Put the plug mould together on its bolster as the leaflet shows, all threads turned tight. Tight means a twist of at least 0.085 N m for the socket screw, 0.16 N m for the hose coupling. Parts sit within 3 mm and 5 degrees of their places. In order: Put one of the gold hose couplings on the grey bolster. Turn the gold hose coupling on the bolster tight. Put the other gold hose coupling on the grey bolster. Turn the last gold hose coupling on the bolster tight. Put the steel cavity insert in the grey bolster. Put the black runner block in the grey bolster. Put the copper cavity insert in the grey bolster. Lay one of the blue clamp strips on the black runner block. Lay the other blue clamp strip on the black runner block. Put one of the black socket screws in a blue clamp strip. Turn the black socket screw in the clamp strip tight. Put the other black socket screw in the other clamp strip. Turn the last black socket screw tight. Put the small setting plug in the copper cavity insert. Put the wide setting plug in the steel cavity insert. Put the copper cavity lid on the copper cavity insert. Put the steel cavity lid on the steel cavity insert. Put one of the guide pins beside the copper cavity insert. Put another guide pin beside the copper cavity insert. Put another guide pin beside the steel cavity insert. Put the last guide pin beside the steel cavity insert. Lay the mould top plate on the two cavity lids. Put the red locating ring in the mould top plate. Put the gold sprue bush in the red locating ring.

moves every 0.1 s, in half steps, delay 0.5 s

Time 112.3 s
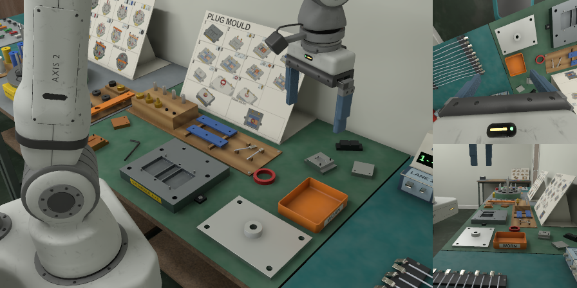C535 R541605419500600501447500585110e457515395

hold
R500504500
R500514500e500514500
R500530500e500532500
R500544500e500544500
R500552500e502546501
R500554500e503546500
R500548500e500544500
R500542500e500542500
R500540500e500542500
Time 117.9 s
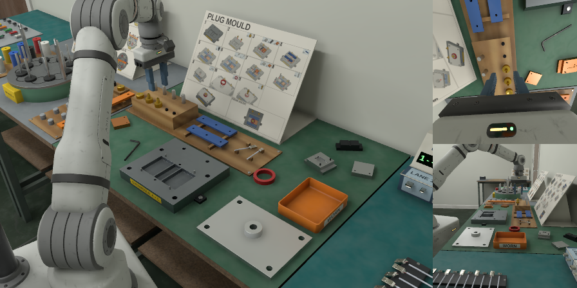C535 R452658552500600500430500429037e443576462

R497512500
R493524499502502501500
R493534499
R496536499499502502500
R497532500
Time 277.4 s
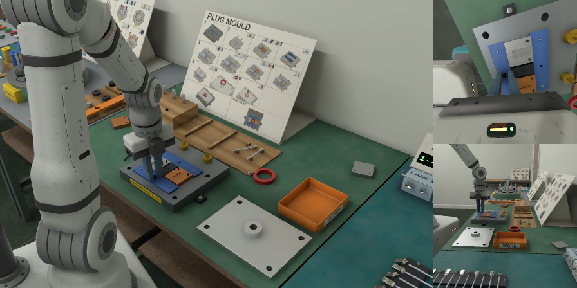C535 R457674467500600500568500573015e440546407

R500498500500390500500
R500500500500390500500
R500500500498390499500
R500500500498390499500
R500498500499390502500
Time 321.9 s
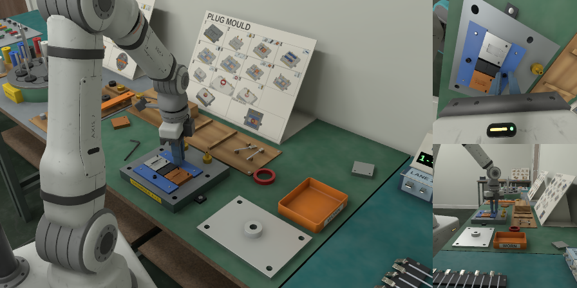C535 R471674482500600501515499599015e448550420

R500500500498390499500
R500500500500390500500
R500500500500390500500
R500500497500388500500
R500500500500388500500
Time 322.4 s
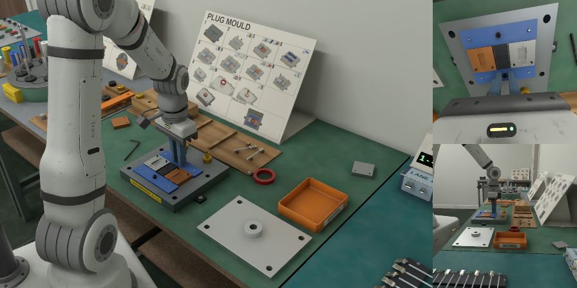C535 R471674482500600501425499566015e448550420

R500500500499390502500
R500500500500390500500
R500500500500390500500
R501500498500388500500
R500500500500388500500
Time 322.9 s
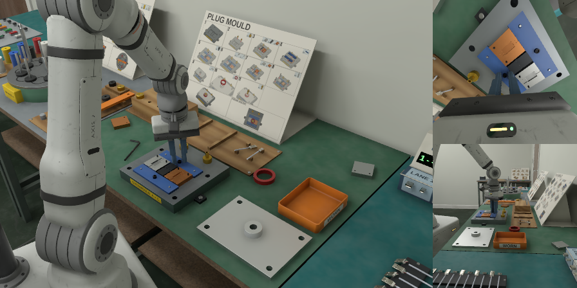C535 R471674482500600501404500473015e447550420

R500498500500390500500
R500498500500390500500
R502500501500390500500
R500500500500412500500
R500500500500454500500
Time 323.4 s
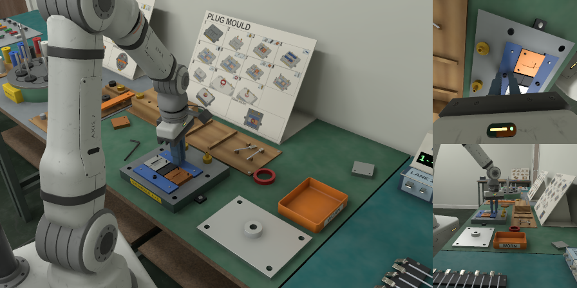C535 R471674482500600501470500405015e448550420

hold
hold
R500500500500502500485
hold
hold
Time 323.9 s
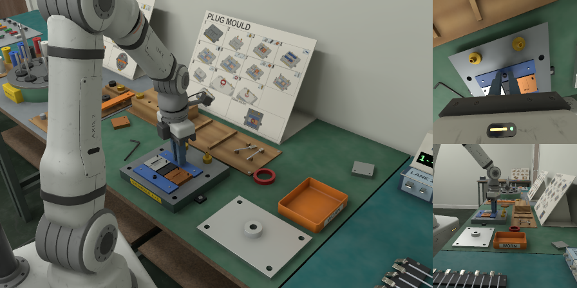C535 R471674482500600500559500420015e448550420

hold
R500500500500506500500
R500500500500544500500
R500500500500584500500
R500500500500604500500
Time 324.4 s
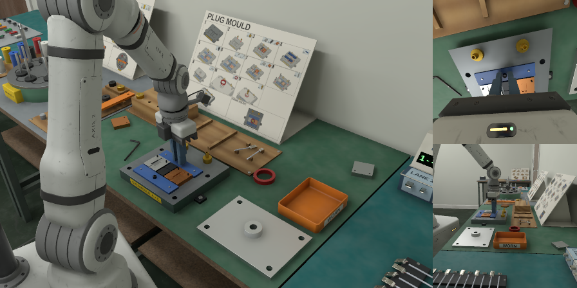C535 R471674482500600500564500423009e448550420

R500500500501608498500
R500500500501610498500
R500500500500610500500
R500500500500610500500
R500500500500610500500
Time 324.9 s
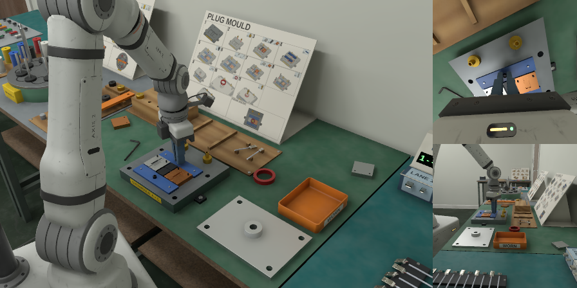C535 R471674482500600500538500408008e448550420

R500500500500610500500
R500500500500610500500
R500500500500610500500
R500500500500602500500
R500500500501566498500
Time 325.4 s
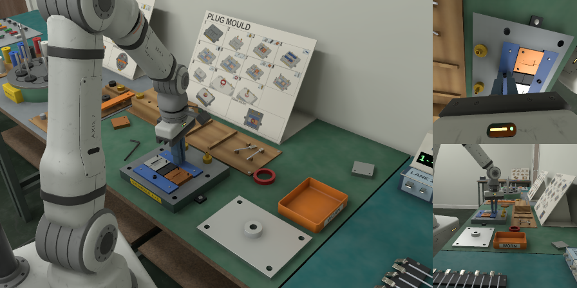C535 R471674482500600500444500417008e448550420

hold
R500500500500504500500
hold
R500500500500500500510
R500500500500500500507
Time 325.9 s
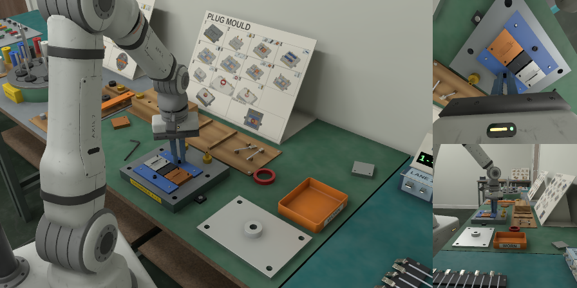C535 R471674482500600500400500499008e448550420

hold
hold
R502500501
R501500506
R501500508
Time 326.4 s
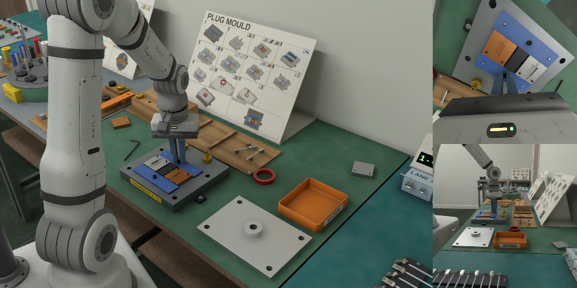C535 R471674482500600500401500510012e448550420

R499502507
R500504503
R500504500
hold
hold
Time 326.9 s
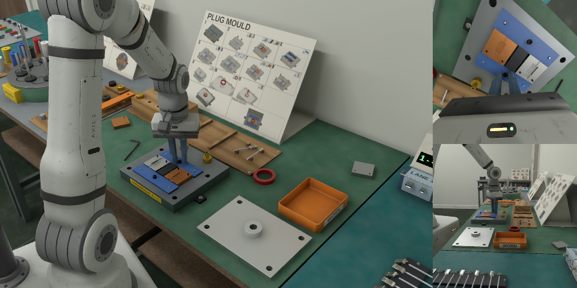C535 R471674483500600500401500510015e448550421

hold
R500500500500500500485
hold
hold
hold
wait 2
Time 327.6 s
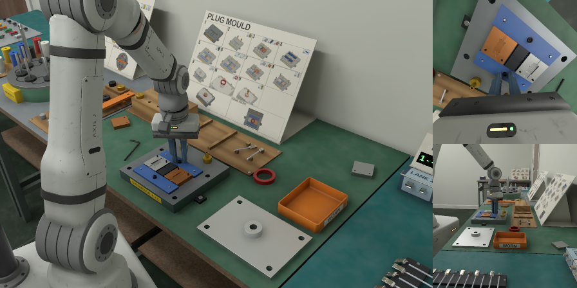C535 R471675483500600500401500510015e448551422

R500500500500514500500
R503500500500538500500
R503500500500556500500
R503500500501562498500
R503500500501562498500
R502500497500562500500
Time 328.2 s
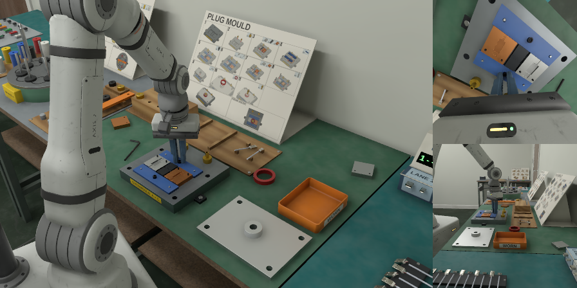C535 R471675483500600500401500511008e448551422

R502500497500564500500
R501500498500564500500
R501500498500562500500
R501500498500562500500
R500500497500562500500
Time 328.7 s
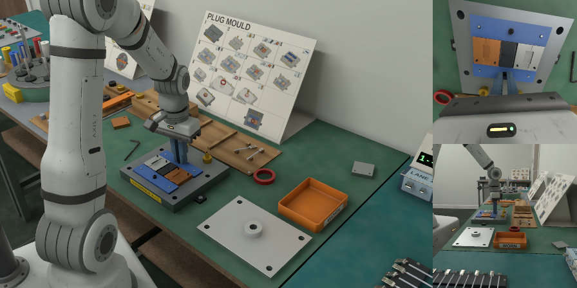C535 R472675483500600501418500557009e448551422

R500500497500564500500
R501500498500550500500
R500500500500526500500
R500500500
hold
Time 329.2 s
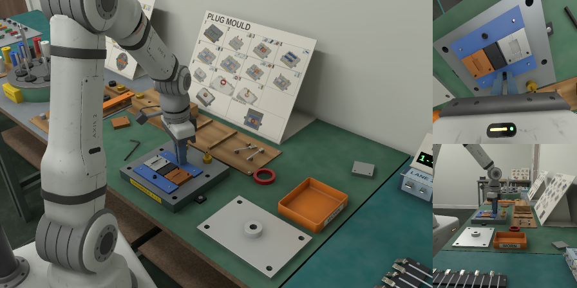C535 R472675483500600500462500592009e448551422

hold
R500500500500500500510
R500500500500500500507
hold
hold
R500490500
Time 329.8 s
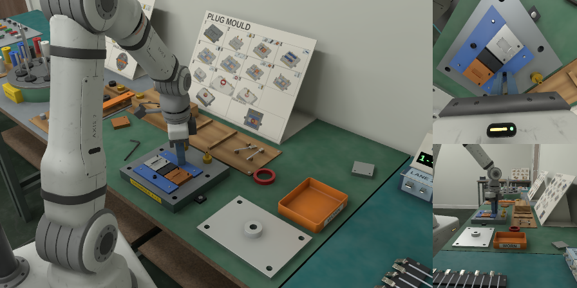C535 R473675482500600500489500599009e448550421

R500476500
R513462505500496500500
R539458518500488500500
R571466533499480502500
R595482544498474503500
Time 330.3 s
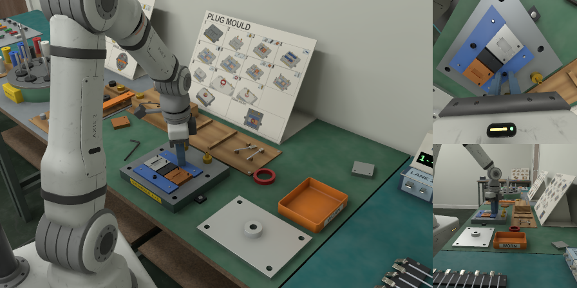C535 R473675482500600500489500599016e448550421

R609498549498470503500
R611510549499468502500
R596520542497472500500
R574532532498478499500
R547538521498486499500
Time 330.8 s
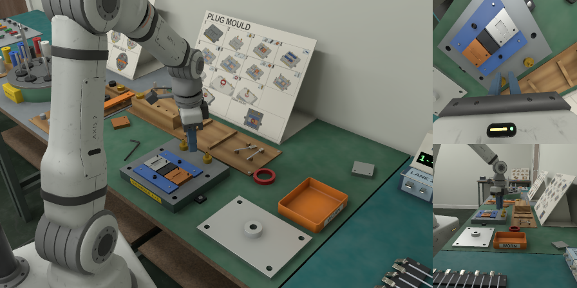C535 R483666487499600500479500598016e450550420

R523534510500492500500
R508522503
R500510500
hold
hold
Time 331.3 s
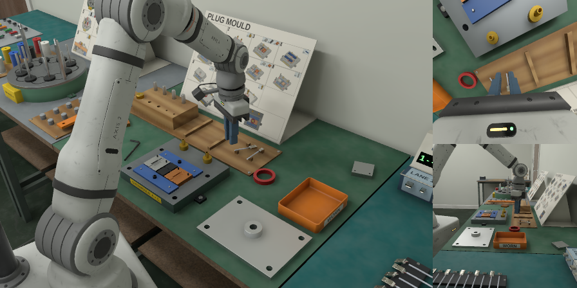C535 R506671498498600497456502590016e465560434

hold
R500470500
R500442500
R500424497
R500426500
R502428501
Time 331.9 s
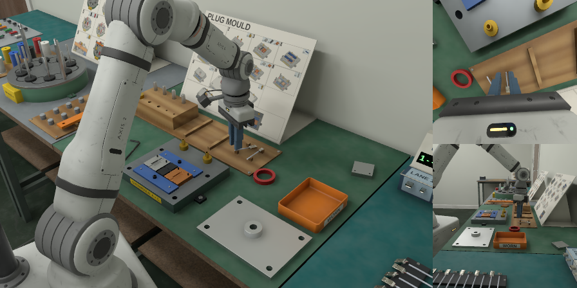C535 R508675499498600497454502589016e468563437

R500434500
R498458499
R500484500
hold
hold
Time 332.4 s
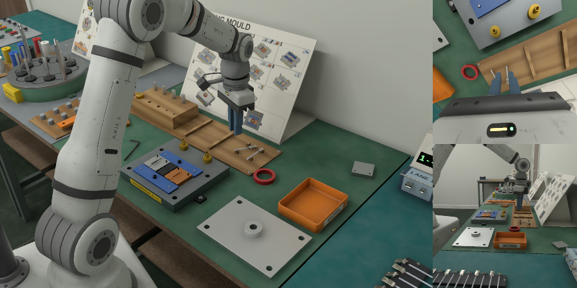C535 R508661499498600497454501589016e464559432

R510504485499496502500
R520512468498488503500
R527542455497476508500
R527572455497466510500
R520590468496466512500
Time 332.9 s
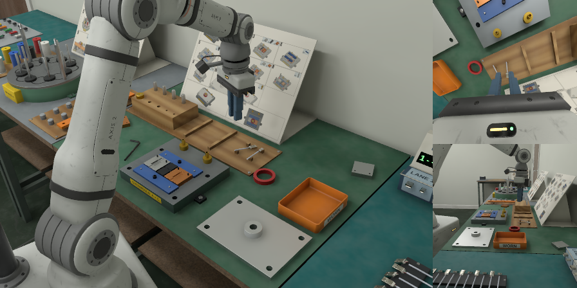C535 R508652499498600497454501589016e462557430

R510586480495470509500
R502566491495480506500
R500542497498490503500
R500518500
hold
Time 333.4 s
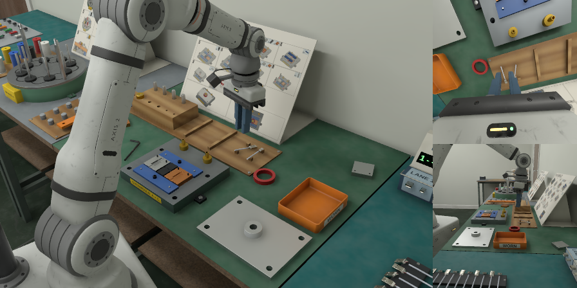C535 R513660491494600495441501581016e467558430

hold
hold
hold
hold
R508494506510498490500
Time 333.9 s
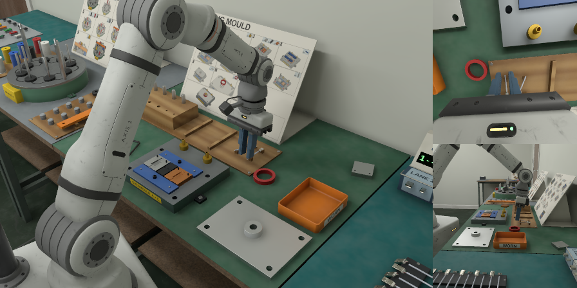C535 R514675489490599491429499571016e473564435

R513490513518496481500
R509496507515498484500
R505506504508500493500
R503508502504500498500
hold
R500500500
hold
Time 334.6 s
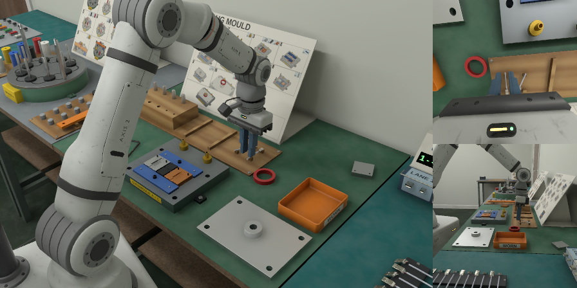C535 R516674490496600497428500570016e471562433

hold
hold
R498484499
R495472496
R491478495
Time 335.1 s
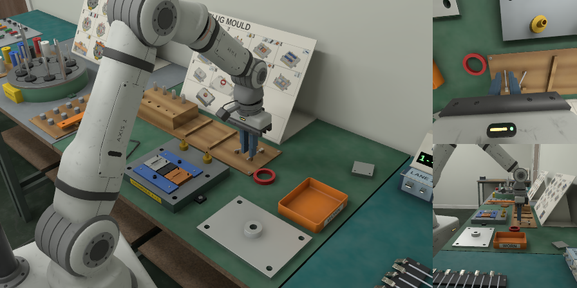C535 R517675490500600501428499569016e470561432

R491496495
R495504496
hold
hold
hold
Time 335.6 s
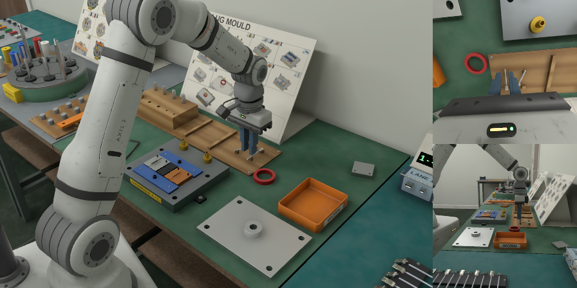C535 R516672490500600501428499569016e469559430

R497506498
R491512495500502500500
R492518497
R498516499
R501510498
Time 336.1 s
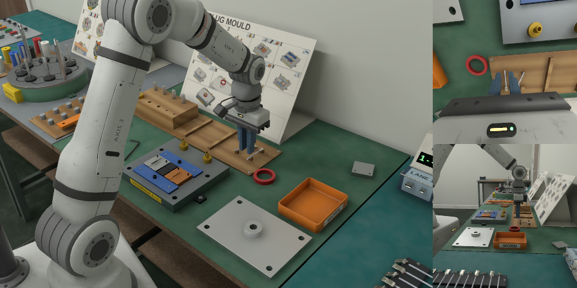C535 R515672489500600501428499569016e468559430

hold
hold
R500500500
R500502500
R502508501
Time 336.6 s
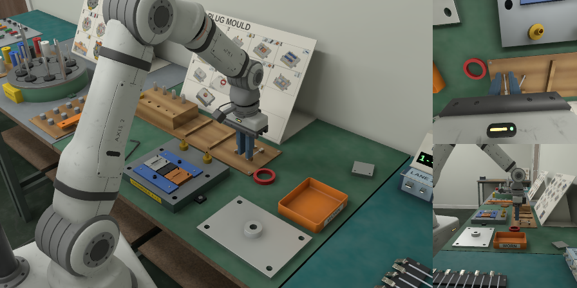C535 R514676489500600501429499570016e469560431

R504516501
R504518501
R502516501
R500510500
hold
hold
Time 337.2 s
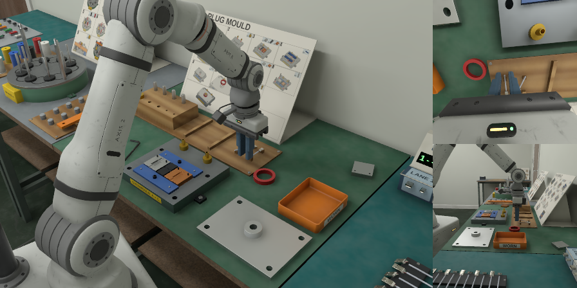C535 R514677489500600501429499570016e470560432

hold
R500498500500500500484
hold
hold
hold
